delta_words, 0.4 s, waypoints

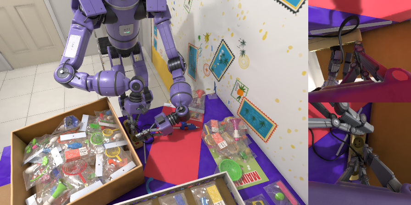R -119 775 509, -13 90 -42, -88 -30 -36, 7. L -73 772 453, -87 31 -38, 39 0 -92, 0. Camera 1568, -1 75 67, 100 1 0

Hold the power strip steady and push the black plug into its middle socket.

R down 18 near 1 tipaway 0 close 7 L down 7 away 1 tipaway 0
